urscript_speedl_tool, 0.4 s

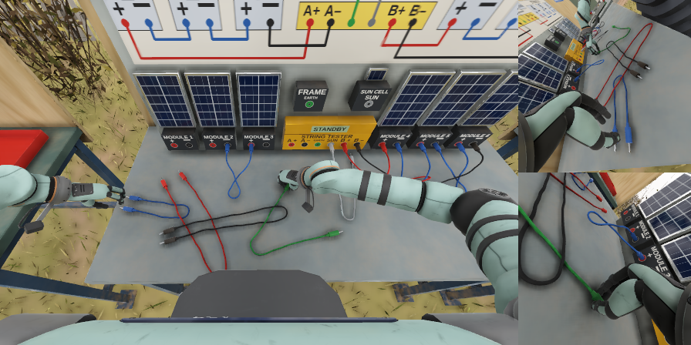R 95 615 373, 8 98 18, -82 -4 58, 8, tips 13 27 104, 17 48 105, 4 48 105. L -414 543 273, -5 99 13, -91 1 -42, 26, tips 13 -20 105, 18 -59 106, 3 -59 105. Base. Head 0 54. Camera 631, 0 82 57, 100 0 0

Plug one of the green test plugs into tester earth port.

speedl(in_tool([-0.053, -0.012, -0.148, 0.16, 0.01, -0.33]), a=5) # right
rq_move(255) # right
set_thumb([0.000, 0.000, 0.000]) # right
set_index([0.000, 0.000, 0.000]) # right
set_middle([0.000, 0.000, 0.000]) # right
speedl(in_tool([0.000, 0.000, 0.000, 0.00, 0.00, 0.00]), a=5) # left
rq_move(173) # left
set_thumb([0.000, 0.000, 0.000]) # left
set_index([0.000, 0.000, 0.000]) # left
set_middle([0.000, 0.000, 0.000]) # left
set_base([0.000, 0.000, 0.000])
set_head([0.00, 0.00])
